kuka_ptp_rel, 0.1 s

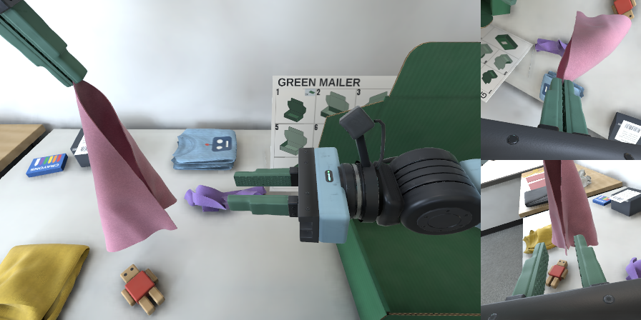R joints 121 53 -94 133 84 -8 4, 417 -1 1042, 18 96 -20, 98 -18 0, 31. L joints 134 45 -58 102 111 -103 -108, 465 183 1180, 19 -36 -91, -5 93 -38, 1. Torso joints 366. Base. Head 0 41. Camera 213 0 1275, 75 0 -66, 0 -100 0

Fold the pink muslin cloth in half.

L: GRIP(0.0)
